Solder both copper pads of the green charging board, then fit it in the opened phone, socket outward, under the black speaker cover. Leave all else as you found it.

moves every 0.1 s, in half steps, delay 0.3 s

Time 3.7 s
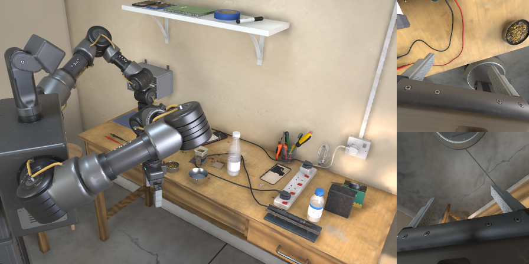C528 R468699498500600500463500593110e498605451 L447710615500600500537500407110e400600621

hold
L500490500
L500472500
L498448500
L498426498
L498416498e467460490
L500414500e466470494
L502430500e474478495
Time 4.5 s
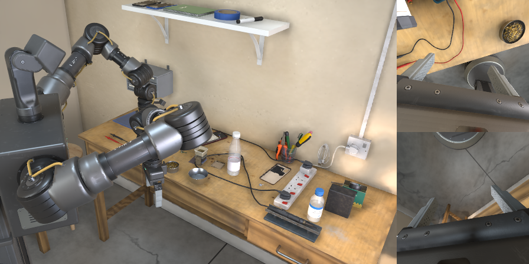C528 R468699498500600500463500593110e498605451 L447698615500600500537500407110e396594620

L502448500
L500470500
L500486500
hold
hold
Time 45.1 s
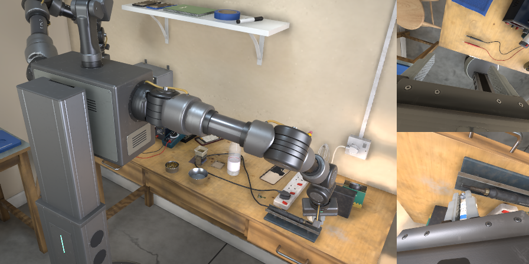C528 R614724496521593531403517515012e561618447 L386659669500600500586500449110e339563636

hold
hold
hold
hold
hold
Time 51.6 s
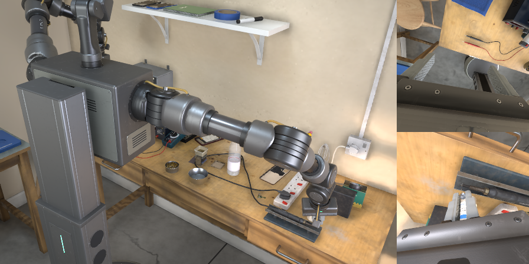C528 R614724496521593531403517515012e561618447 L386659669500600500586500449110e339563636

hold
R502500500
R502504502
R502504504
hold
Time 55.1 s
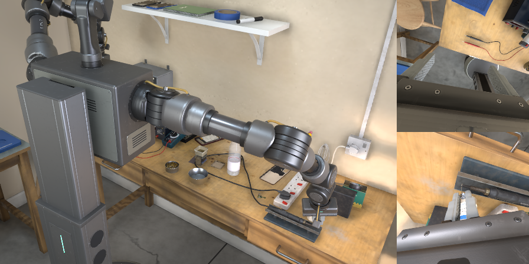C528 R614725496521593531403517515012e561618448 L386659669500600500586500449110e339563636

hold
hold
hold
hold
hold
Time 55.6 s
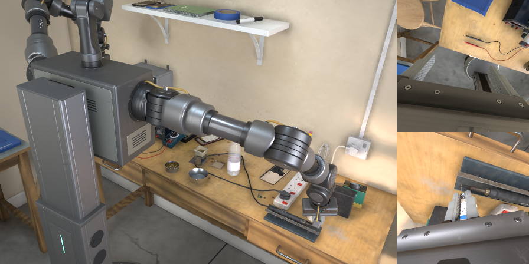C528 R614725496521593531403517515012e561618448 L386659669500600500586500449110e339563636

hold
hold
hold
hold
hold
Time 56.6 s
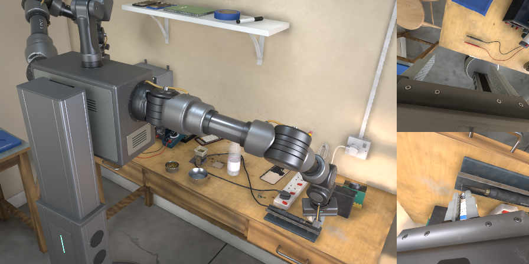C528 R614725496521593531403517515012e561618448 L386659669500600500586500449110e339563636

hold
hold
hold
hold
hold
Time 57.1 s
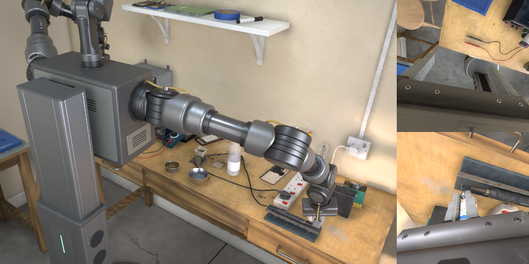C528 R614725496521593531403517515012e561618448 L386659669500600500586500449110e339563636

hold
hold
hold
hold
hold
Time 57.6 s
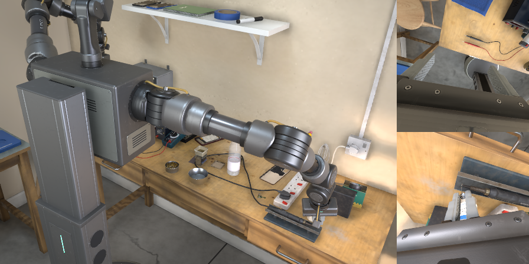C528 R614725496521593531403517515012e561618448 L386659669500600500586500449110e339563636

hold
hold
hold
hold
hold
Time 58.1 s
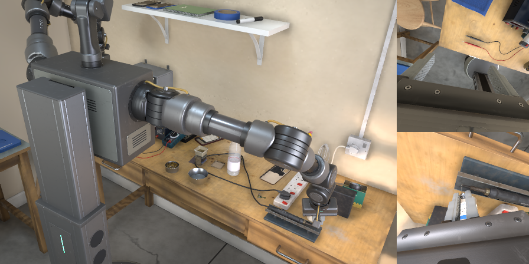C528 R614725496521593531403517515012e561618448 L386659669500600500586500449110e339563636

hold
hold
hold
hold
hold
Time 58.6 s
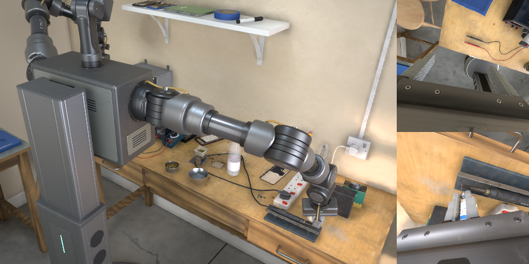C528 R614725496521593531403517515012e561618448 L386659669500600500586500449110e339563636

hold
hold
hold
hold
hold
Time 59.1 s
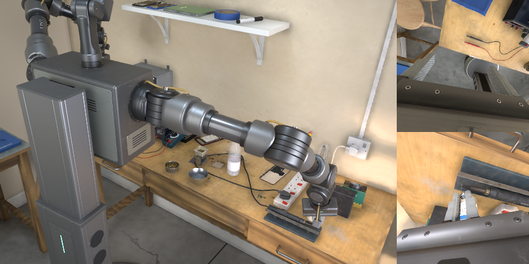C528 R614725496521593531403517515012e561618448 L386659669500600500586500449110e339563636

hold
hold
hold
hold
hold
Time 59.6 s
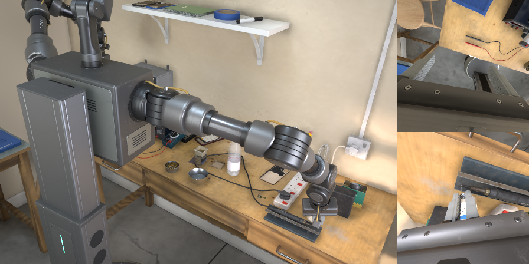C528 R614725496521593531403517515012e561618448 L386659669500600500586500449110e339563636

hold
hold
hold
hold
hold
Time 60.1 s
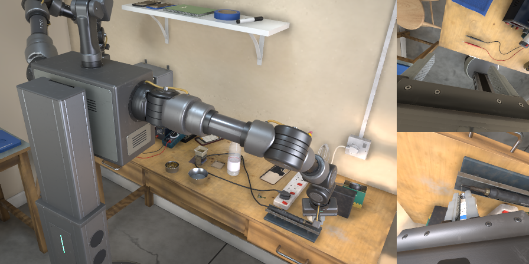C528 R614725496521593531403517515012e561618448 L386659669500600500586500449110e339563636

hold
hold
hold
hold
hold
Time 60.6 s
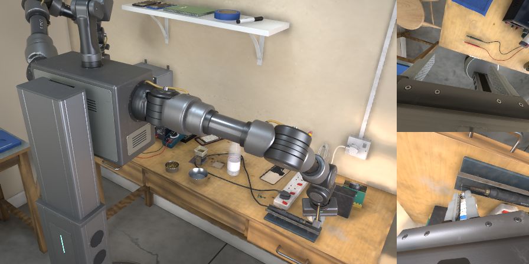C528 R614725496521593531403517515012e561618448 L386659669500600500586500449110e339563636

hold
hold
hold
hold
hold
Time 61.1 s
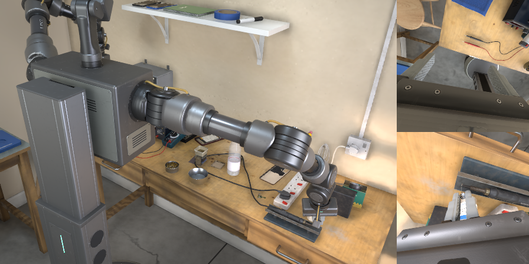C528 R614725496521593531403517515012e561618448 L386659669500600500586500449110e339563636

hold
hold
hold
hold
hold
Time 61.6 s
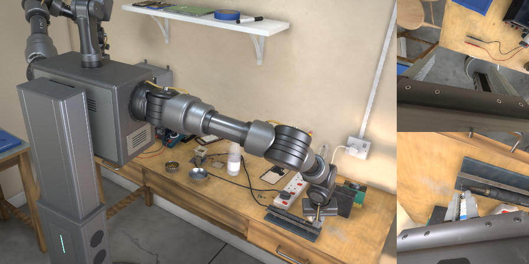C528 R614725496521593531403517515012e561618448 L386659669500600500586500449110e339563636

hold
hold
hold
hold
hold
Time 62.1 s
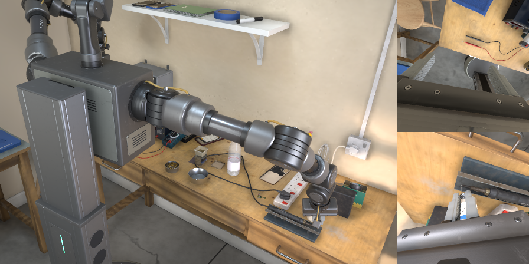C528 R614725496521593531403517515012e561618448 L386659669500600500586500449110e339563636

hold
hold
hold
hold
hold
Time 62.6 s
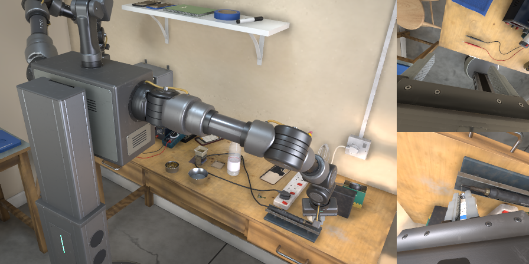C528 R614725496521593531403517515012e561618448 L386659669500600500586500449110e339563636

hold
hold
hold
hold
hold
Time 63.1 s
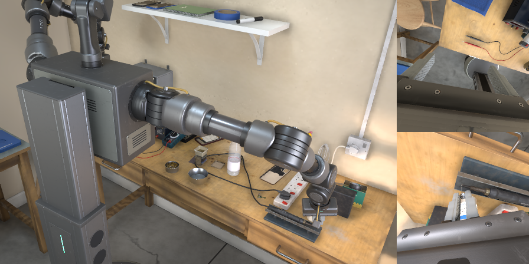C528 R614725496521593531403517515012e561618448 L386659669500600500586500449110e339563636

hold
hold
hold
hold
hold
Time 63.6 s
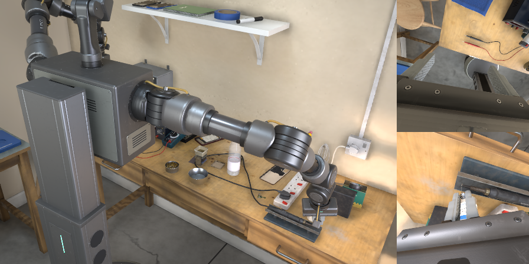C528 R614725496521593531403517515012e561618448 L386659669500600500586500449110e339563636

hold
hold
hold
hold
hold
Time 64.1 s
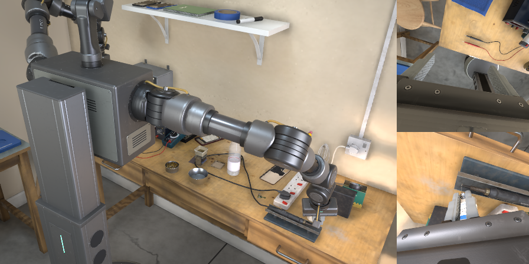C528 R614725496521593531403517515012e561618448 L386659669500600500586500449110e339563636

hold
hold
hold
hold
hold
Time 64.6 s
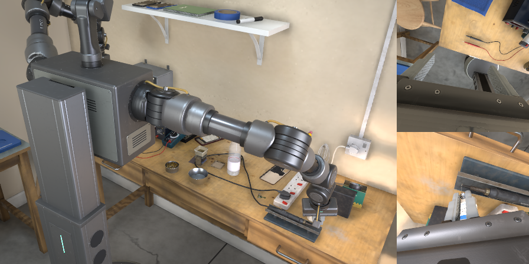C528 R614725496521593531403517515012e561618448 L386659669500600500586500449110e339563636

hold
hold
hold
hold
hold
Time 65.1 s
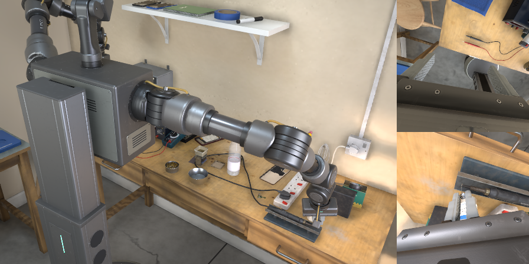C528 R614725496521593531403517515012e561618448 L386659669500600500586500449110e339563636

hold
hold
hold
hold
hold
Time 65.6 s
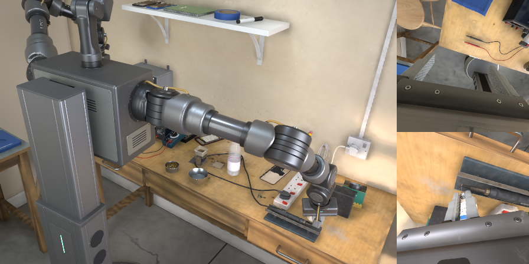C528 R614725496521593531403517515012e561618448 L386659669500600500586500449110e339563636

hold
hold
hold
hold
hold
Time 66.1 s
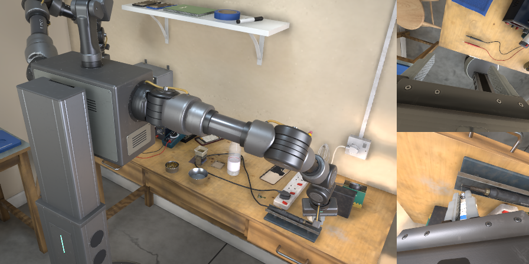C528 R614725496521593531403517515012e561618448 L386659669500600500586500449110e339563636

hold
hold
hold
hold
hold
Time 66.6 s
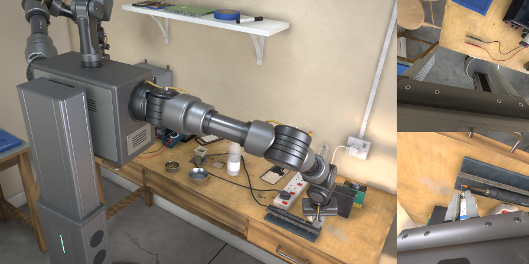C528 R614725496521593531403517515012e561618448 L386659669500600500586500449110e339563636

hold
hold
hold
hold
hold
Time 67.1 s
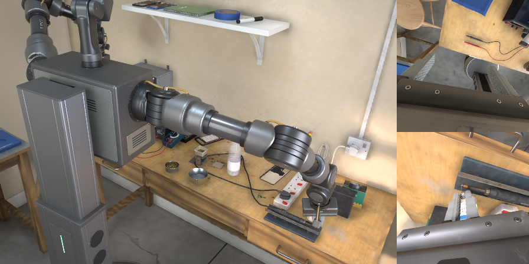C528 R614725496521593531403517515012e561618448 L386659669500600500586500449110e339563636

hold
hold
hold
hold
hold
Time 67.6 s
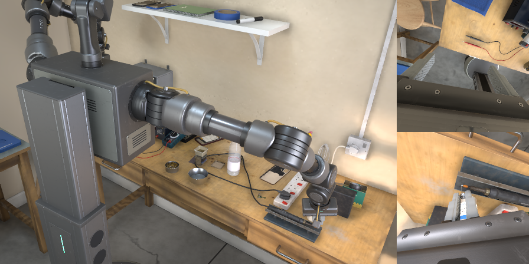C528 R614725496521593531403517515012e561618448 L386659669500600500586500449110e339563636

hold
hold
hold
hold
hold
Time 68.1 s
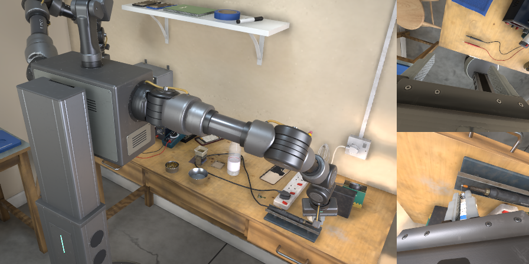C528 R614725496521593531403517515012e561618448 L386659669500600500586500449110e339563636

hold
hold
hold
hold
hold
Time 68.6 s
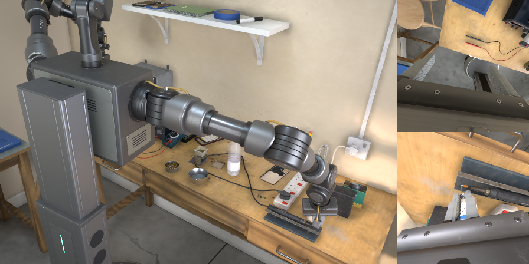C528 R614725496521593531403517515012e561618448 L386659669500600500586500449110e339563636

hold
hold
hold
hold
R493486491
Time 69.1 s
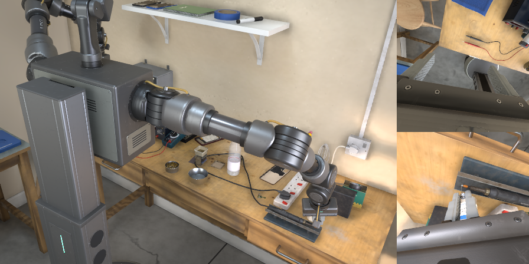C528 R614725496521593531403517515012e561618448 L386659669500600500586500449110e339563636

R484470486498496500500
R468464494494488497500
R456470511493478495500
R445474524489470495500
R438474531486464496500
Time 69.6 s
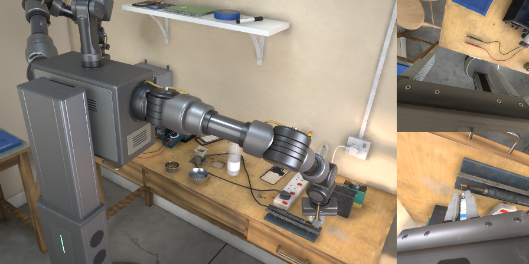C528 R612721494521593530403518514012e558617443 L386659669500600500586500449110e339563636

R435474535484462496500
R435476537486462496500
R439478541486462496500
R444482546486462496500
R449488552486462496500
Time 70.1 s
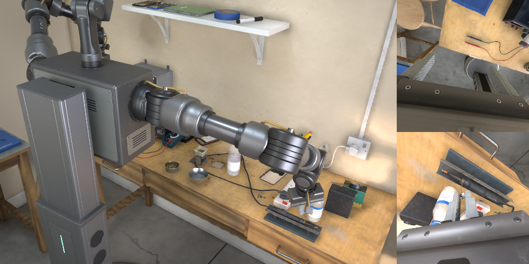C528 R598714501517595525404522484012e557615440 L386659669500600500586500449110e339563636

R455494559488462497500
R460498566488462499500
R462500568488460499500
R464500568488460499500
R464500568488462499500e533504575
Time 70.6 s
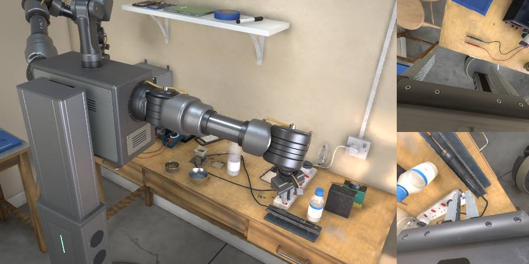C528 R585711514513597520415522452012e562616449 L386659669500600500586500449110e339563636

R464500568488462499500e533500580
R466502568490462501500e530496586
R470508567490460501500e524502585
R478514564490462501500
R484524565490460501500
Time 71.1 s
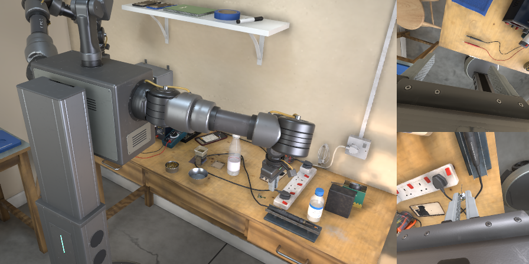C528 R576711530509599514437516424012e570617468 L386659668500600500586500449110e339563636

R492532564492460501500
R499538560492460503500
R505544559492462503500
R507546559494462503500
R507548559494462503500
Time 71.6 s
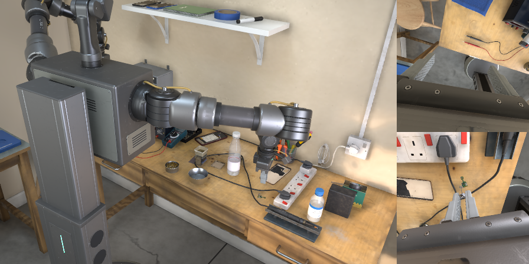C528 R572717547504600507466509406012e573620490 L386659669500600500586500449110e339563636

R508544553494464501500
R506538547494470501500
R506534533496478502500
R504532521498486500500
R501530508500492500500
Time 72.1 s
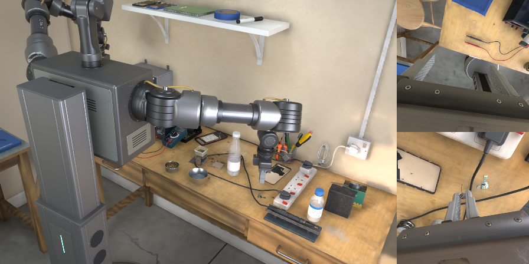C528 R574729562500600501499501400012e572626510 L386659669500600500586500449110e339563636

R500528502500498500510
R500518500500500500500
R500506500
hold
hold
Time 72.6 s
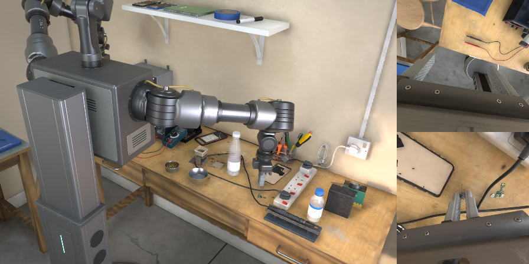C528 R574736565499600500506500400021e570630516 L386659668500600500586500449110e339563636

R500500500
hold
hold
R500484500
R500466498
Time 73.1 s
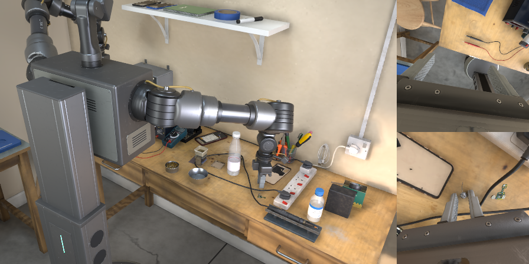C528 R574736565499600500506500400022e570630516 L386659668500600500586500449110e339563636

R505444489500504500500
R509436473500510500505e513454461
R520432448500518500500e515452439
R527436427500526500509e514460417
R533448411500530500500
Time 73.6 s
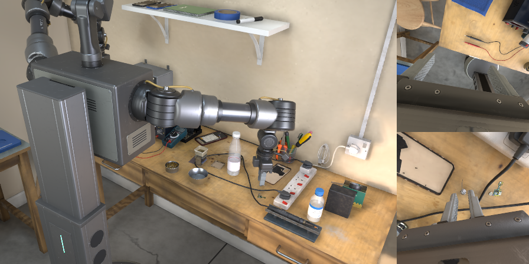C528 R575727563500600500503500400022e572624511 L386660669500600500586500449110e339563636

R536460406500532500503
R536476400498530502500
R537490398498530502500
R537498398500530500500
R539500396500530500500
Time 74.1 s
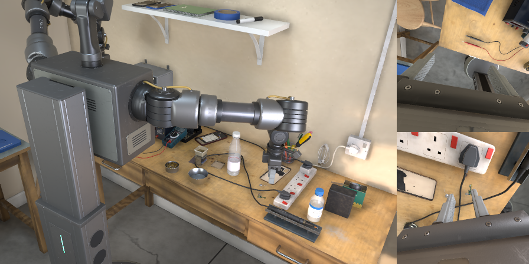C528 R582715544500600501481501402034e573617488 L386659668500600500586500449110e339563636

R539500396500530500500
R538500398498530500503
R536500404498528500500
R532500417500524500500
R524500434500520500500
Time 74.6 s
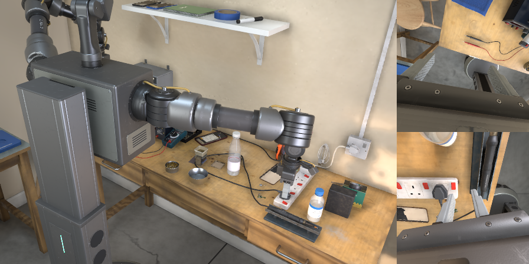C528 R592715516499600500454500411034e570617467 L386659668500600500586500449110e339563636

R516500454500514500500
R509500477
hold
hold
hold
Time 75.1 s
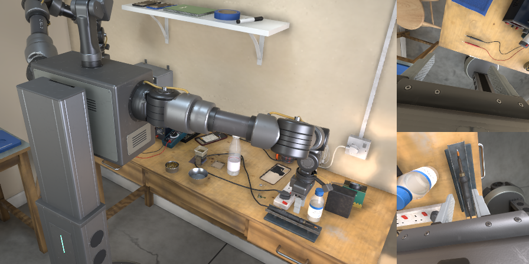C528 R598715501499600500442500419037e566617458 L386659668500600500586500449110e339563636

hold
R500518500500504500497
R500538500500508500496
R500546500500508500500
R500540502500506500500
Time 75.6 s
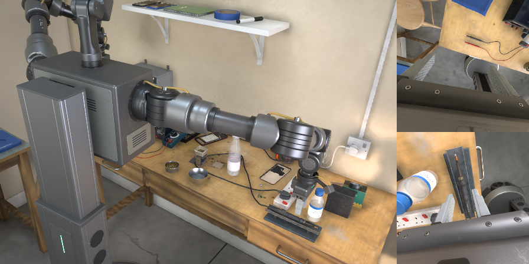C528 R598715501499600500442500419037e566617458 L386659669500600500586500449110e339563636

R500532502
R498526500
hold
R500506500
hold
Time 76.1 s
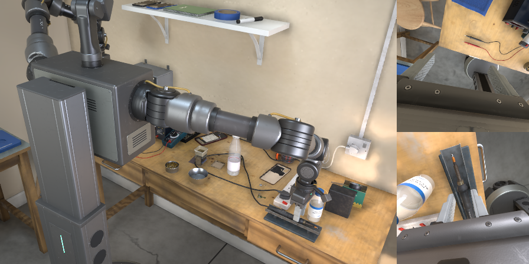C528 R598725501499600500438499422033e568619462 L386659669500600500586500449110e339563636

R500500500500500498467
hold
hold
hold
hold
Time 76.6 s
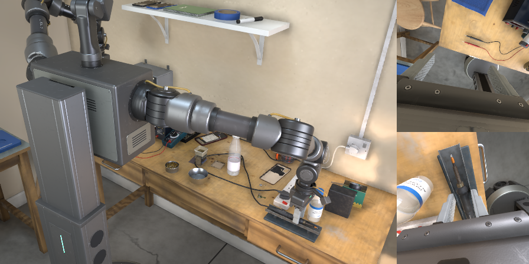C528 R598726501500600500438500422023e568620462 L386659669500600500586500449110e339563636

hold
R500482500
R496462502500500502500
R479448506501498506500
R454446511503494510500
